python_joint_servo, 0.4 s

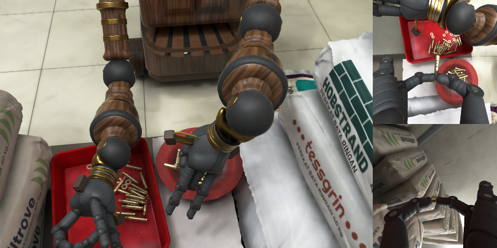R joints 30 0 78 -54 -21 -14, 834 -308 332, 95 -29 8, 23 88 42, 7, tips 0 -15 129, 23 91 138, 0 10 130, -23 91 138. L joints 75 -19 31 25 -104 21, 693 -95 342, -14 -47 -87, -99 11 10, 0, tips 0 11 128, 23 -88 141, 0 -6 129, -23 -88 141. Torso joints 21. Camera 1101 -125 992, -63 6 -77, 11 99 -1
right.servo_j([0.526, 0.006, 1.353, -0.947, -0.367, -0.239])
right.gripper.move(0.007)
right.move_thumb(0.000, -0.015, 0.129)
right.move_index(0.023, 0.091, 0.138)
right.move_middle(0.000, 0.010, 0.130)
right.move_ring(-0.023, 0.091, 0.138)
left.servo_j([1.311, -0.339, 0.541, 0.442, -1.817, 0.361])
left.gripper.move(0.000)
left.move_thumb(0.000, 0.011, 0.128)
left.move_index(0.023, -0.088, 0.141)
left.move_middle(0.000, -0.006, 0.129)
left.move_ring(-0.023, -0.088, 0.141)
torso.move(0.021)

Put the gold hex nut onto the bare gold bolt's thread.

right.servo_j([0.505, 0.101, 1.293, -0.964, 0.098, -0.712])
right.gripper.move(0.000)
right.move_thumb(0.000, -0.013, 0.127)
right.move_index(0.023, 0.092, 0.138)
right.move_middle(0.000, 0.007, 0.128)
right.move_ring(-0.023, 0.092, 0.138)
left.move_thumb(0.000, -0.001, 0.121)
left.move_index(0.023, -0.087, 0.141)
left.move_middle(0.000, 0.012, 0.117)
left.move_ring(-0.023, -0.087, 0.141)
